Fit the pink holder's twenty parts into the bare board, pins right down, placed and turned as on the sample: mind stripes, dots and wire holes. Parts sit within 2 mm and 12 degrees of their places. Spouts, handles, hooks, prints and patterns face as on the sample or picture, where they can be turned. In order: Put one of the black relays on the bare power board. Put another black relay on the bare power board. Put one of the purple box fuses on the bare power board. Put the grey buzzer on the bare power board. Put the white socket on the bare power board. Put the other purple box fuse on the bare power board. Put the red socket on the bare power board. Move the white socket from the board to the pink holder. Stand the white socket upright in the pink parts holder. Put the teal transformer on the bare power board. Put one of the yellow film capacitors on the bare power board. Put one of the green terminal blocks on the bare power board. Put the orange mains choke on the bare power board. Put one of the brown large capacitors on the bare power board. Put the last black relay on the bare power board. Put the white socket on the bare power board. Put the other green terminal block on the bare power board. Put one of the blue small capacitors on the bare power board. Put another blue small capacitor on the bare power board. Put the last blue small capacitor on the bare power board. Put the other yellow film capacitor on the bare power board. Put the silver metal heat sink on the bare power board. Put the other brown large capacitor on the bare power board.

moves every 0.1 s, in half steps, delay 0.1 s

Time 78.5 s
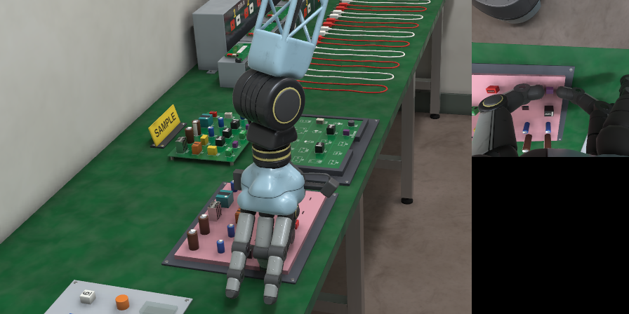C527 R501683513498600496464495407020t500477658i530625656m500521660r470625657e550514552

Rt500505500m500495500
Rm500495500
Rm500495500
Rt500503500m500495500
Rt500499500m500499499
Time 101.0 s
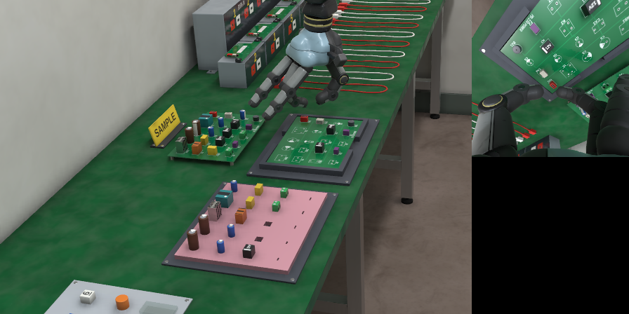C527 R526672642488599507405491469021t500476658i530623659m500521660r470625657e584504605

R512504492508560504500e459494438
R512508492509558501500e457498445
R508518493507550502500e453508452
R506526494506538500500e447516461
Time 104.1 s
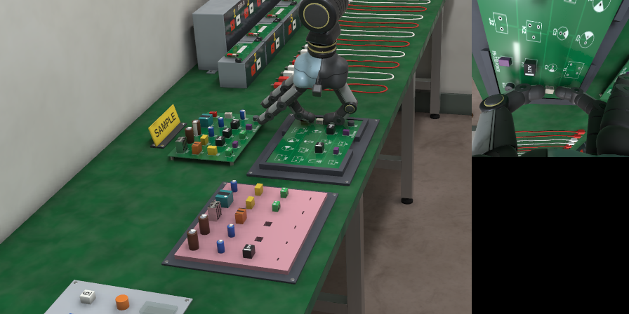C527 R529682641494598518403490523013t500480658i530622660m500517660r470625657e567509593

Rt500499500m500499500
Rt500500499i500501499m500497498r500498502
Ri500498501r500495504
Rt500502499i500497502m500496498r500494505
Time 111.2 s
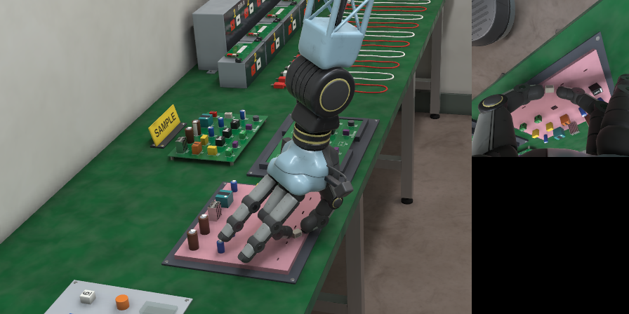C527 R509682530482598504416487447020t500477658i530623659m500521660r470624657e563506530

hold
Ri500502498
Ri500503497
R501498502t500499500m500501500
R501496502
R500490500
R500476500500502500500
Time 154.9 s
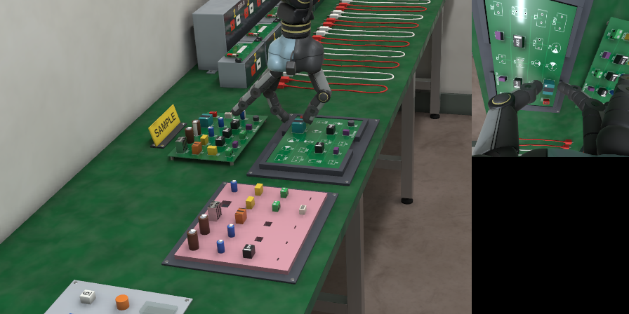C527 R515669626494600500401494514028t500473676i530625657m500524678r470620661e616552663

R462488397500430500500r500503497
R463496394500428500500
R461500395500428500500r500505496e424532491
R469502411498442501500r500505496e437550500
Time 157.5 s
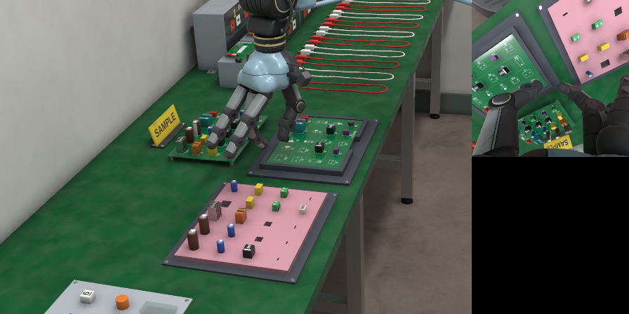C527 R503662592496600496420495440028t500473676i530625657m500524678r470624658e594606668

R502430487500506500500
R501454491
R501476496500502500500
hold
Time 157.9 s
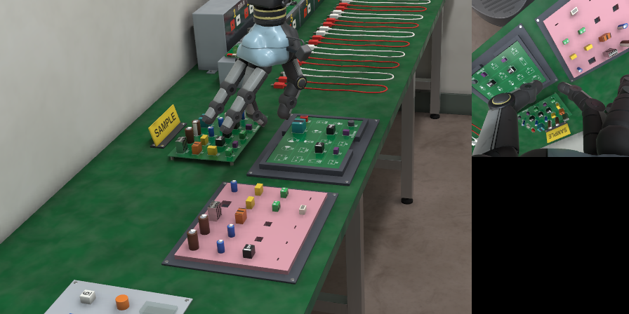C527 R504649589496600497418495443028t500473676i530625657m500524678r470624658e592599668

hold
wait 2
R497500499
R495500497501502502500
R494498494499504504500
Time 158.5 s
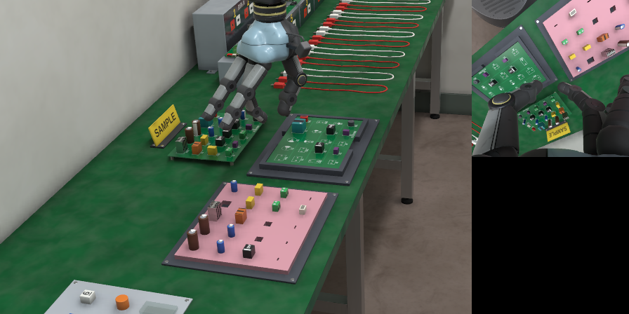C527 R503649589496600497417495444028t500473676i530625657m500524678r470624658e592599667

R491498492500504506500e503492501
R489498491499504509500e504484501
R484498489499506511500e502480499
R483496487500508513500e502478499
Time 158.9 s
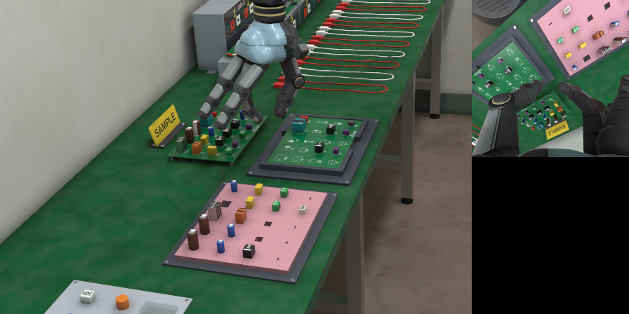C527 R502649588492600497416491446028t500473676i530625657m500524678r470624658e592597667

R480494483499508515500e504480501
R479494480497508518500e506476500
R476492478495508518500e503472497
R475490475495508518500e506470500
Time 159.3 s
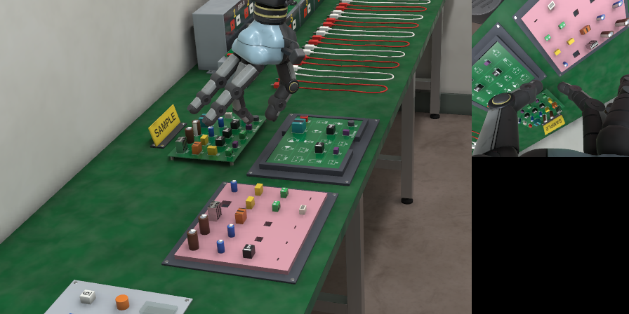C527 R496648584480598497414481452028t500473676i530625657m500524678r470624658e592591667

R476488472494510521500e505464496
R475488468492510521500e505464496
R476486464490508522500e508464498
R477484461489506523500e510462497
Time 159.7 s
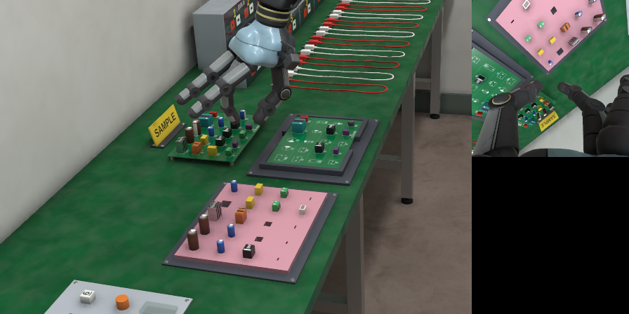C527 R491645577466594495415467459028t500473676i530625657m500524678r470624658e593583666

R480482458489504523500e512460498
R483480453487504523500e511458496
R484482451484502522500e510456492
R486482446482500523500e510454491
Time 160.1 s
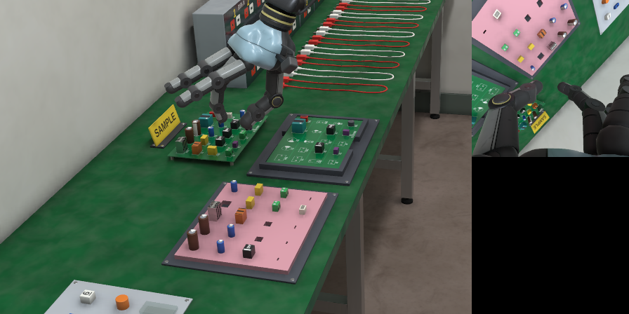C527 R486641568451586488420450466028t500473676i530625657m500524678r470624658e594574665

R490482442482498521500e507452489
R493484439481496519500e504450486
R494488437480494517500e498450482
R495492434480492515500e492448475
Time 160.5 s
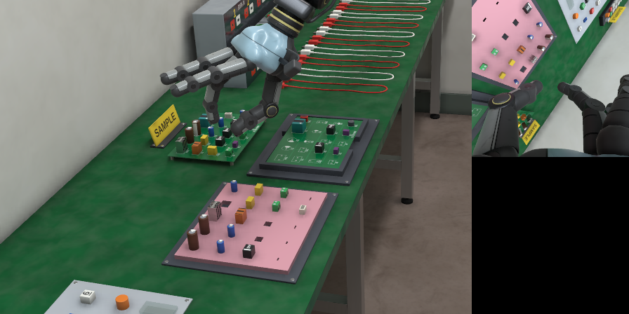C527 R483638555440577478429436472028t500473676i530625657m500524678r470624658e594563661

R495496432481488513500e486446471
R493504433485486511500e478444465
R490512438487482511500e472444459
R490518442490480508500e466442454
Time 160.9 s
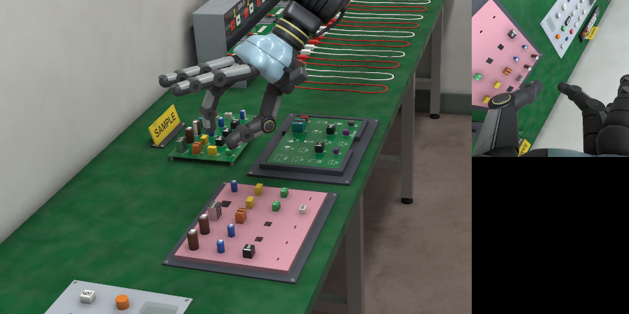C527 R482637543436569466436427475028t500473676i530625657m500524678r470624658e591554656

R489522449496478506500e462442447
R489528455499476504500e458442442
R492532463501476502500e460440437
R494534470504474501500e462442435
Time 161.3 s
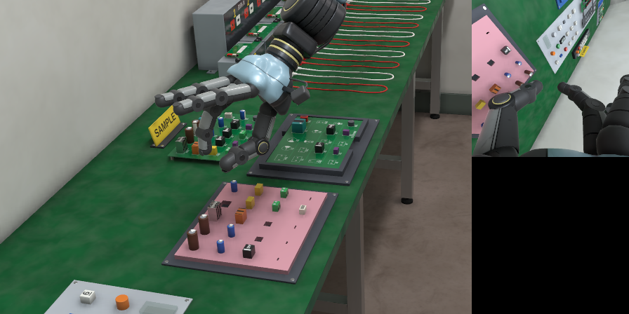C527 R480643530440564452445423467028t500473676i530625657m500524678r470624658e581539642

R501534477508474498500e465444432
R503532484510474497500e469444430
R509532495511474494500
R513532502515474493500
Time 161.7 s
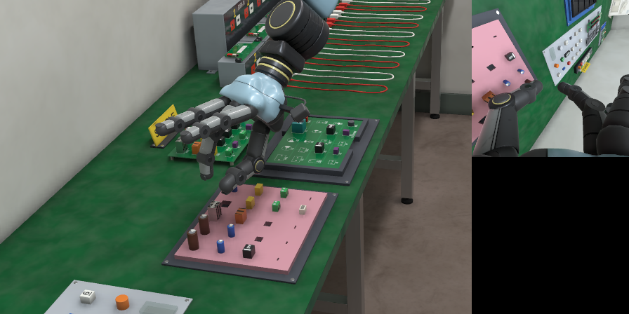C527 R480650525450567445452426453028t500473676i530625657m500524678r470624658e574529629

R516528510516476491500
R516524518518476490500e486446425
R519522527519478487500e490452430
R520518536521480487500e494454430
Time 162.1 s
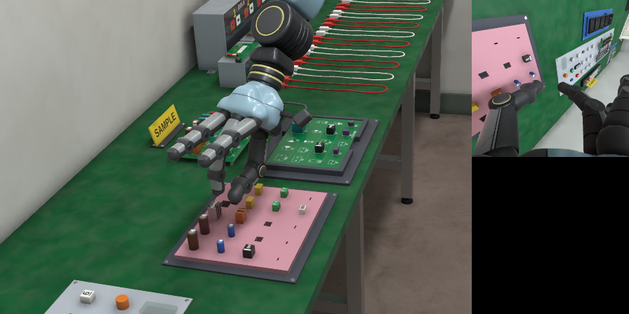C527 R484656528464576445458435437028t500473676i530625657m500524678r470624658e571519615

R519512540523482486500e496454430
R517508545525484487500e499458433
R517504551525486487500
R516498554523488486500
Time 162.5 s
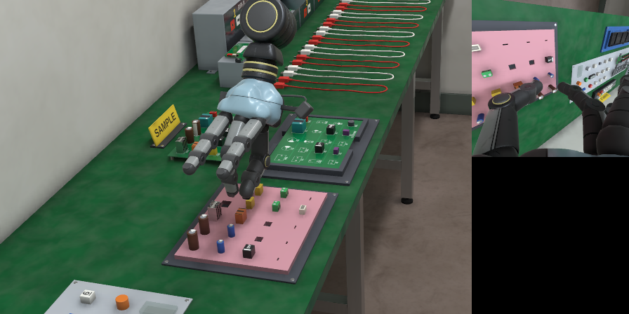C527 R488659537478586455462450423028t500473676i530625657m500524678r470624658e571511603

R514492556523490488500e507466443
R512488557525492487500e508470449
R512484555524494490500
R509482554522496491500
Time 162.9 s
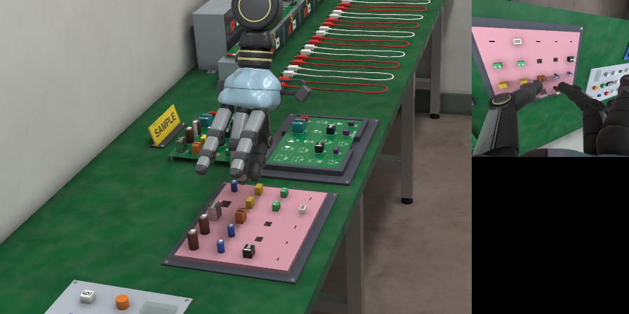C527 R491657549488594469464466413028t500473676i530625657m500524678r470624658e573505593

R509482552522496491500
R507480548520496491500
R505478542519498494500
R504480539515500495500
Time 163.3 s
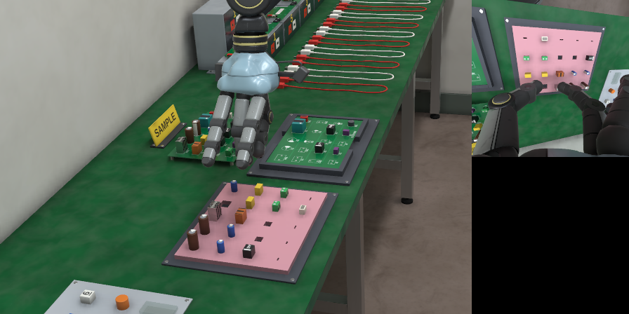C527 R493654560495598482465481408028t500473676i530625657m500524678r470624658e576501585

R505482534513500496500
R504484530511500496500
R503486522510500497500
R501490516508500498500
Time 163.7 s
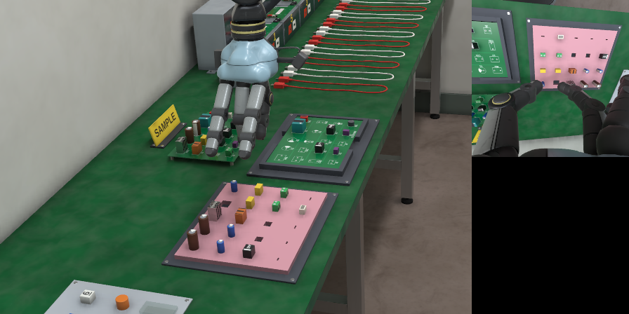C527 R494650568497600491465491407028t500473676i530625657m500524678r470624658e577498582

R501494510506500498500
hold
hold
hold
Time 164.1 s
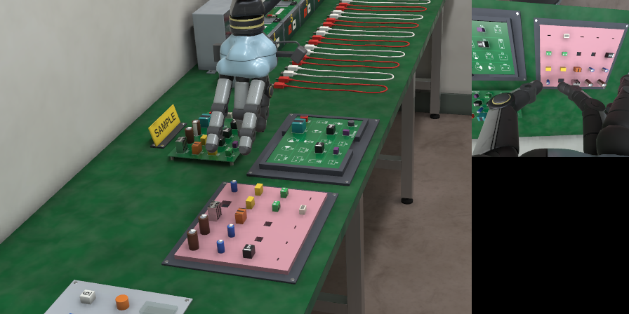C527 R494649569498600494464494407028t500473676i530625657m500524678r470624658e577498581

Rt500501500m500499500
R501504502t500502499m500498499
R501510502t500504499i500495504m500495499r500498501
R500526500t500501500i500500501m500499500r500501499
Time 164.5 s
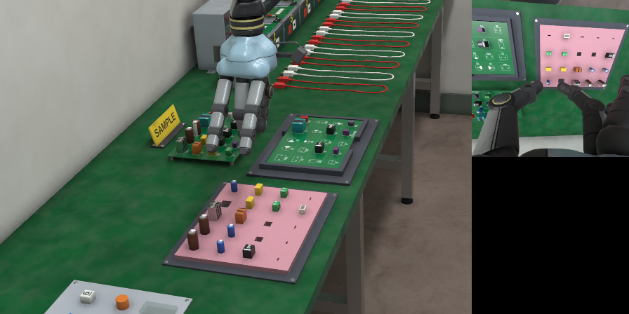C527 R494650570498600494464494407025t500474676i530624658m500523678r470623659e577498581

R500542500t500503499i500497503m500497499r500499500
R500560500t500500501i500502498m500501500r500503497
R502568499r500505496
R502568499503498501500i500502498m500501501r500503497
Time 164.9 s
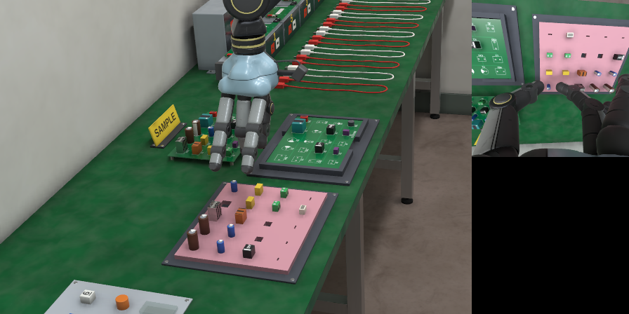C527 R494661570499600494464494407023t500475676i530623658m500522677r470619662e570503583

R502560499r500503497
R500546500r500505496
R500532500t500500499r500503497
R502518499
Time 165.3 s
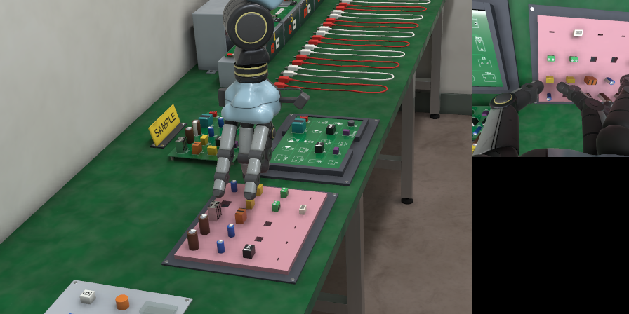C527 R494671570498600495465495406024t500475676i530625657m500522678r470620661e564508583

R500508500r500505496
R500502500
hold
Rr500505496
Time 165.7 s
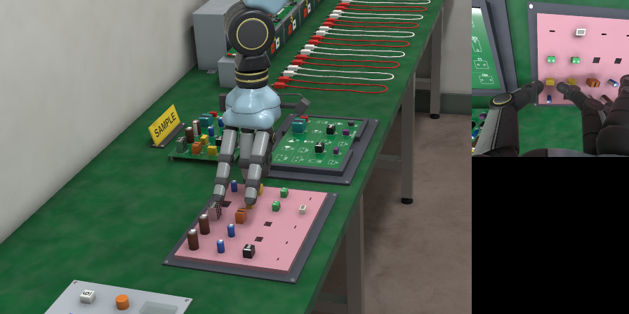C527 R494673569498600495465495406023t500475675i530625657m500522678r470622659e562509583

hold
Rr500502498
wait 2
R500502500
R500504500498500501500
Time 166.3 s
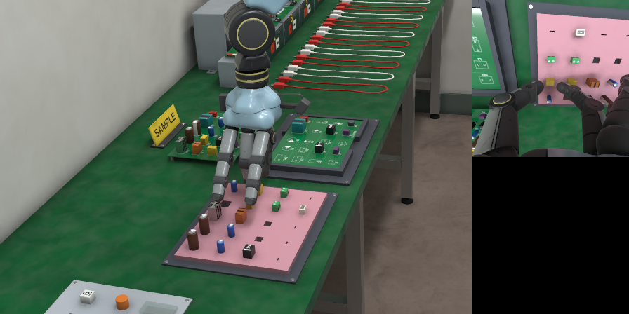C527 R495673569498600495465495406023t500475675i530625657m500522678r470625657e562509583

R498510501
R498516501
R499518498
R499516498
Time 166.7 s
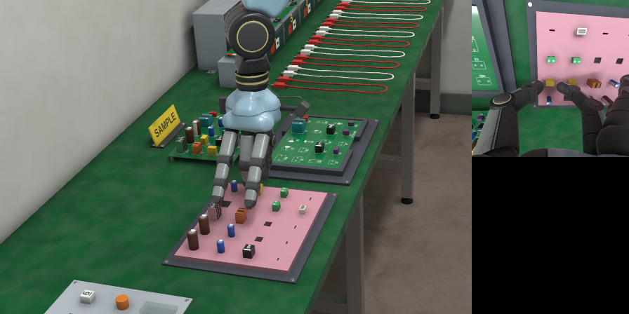C527 R494675569498600494465494406023t500475675i530625657m500522678r470625657e560511584

R500510500
R500506500
R500504500
hold
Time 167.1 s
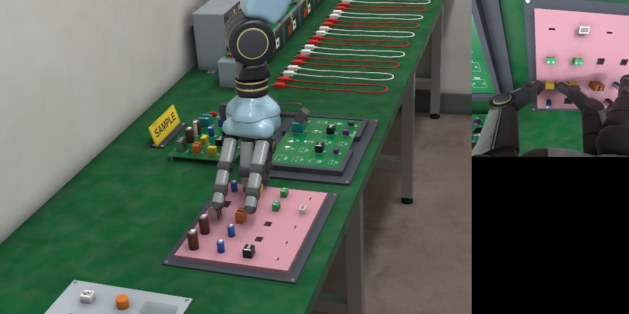C527 R494678569498600494465494406023t500475675i530625657m500522678r470625657e559512584

hold
hold
Rt500501500m500498500
Rt500504500m500495500
Rm500495500
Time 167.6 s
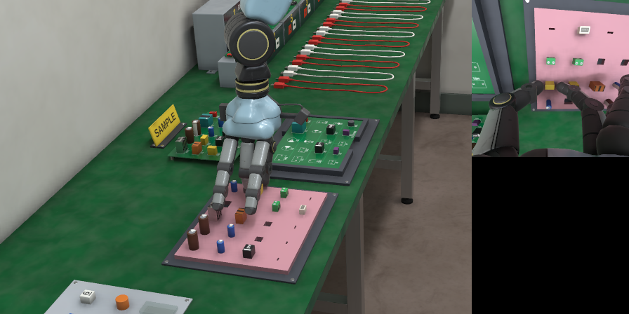C527 R494678569498600494465494406022t500476675i530625657m500521678r470625657e559512584

Rt500504500m500495500
Rt500504500m500495500
Rt500501500m500498499r500499501
Rt500502499i500495504m500496498r500495504
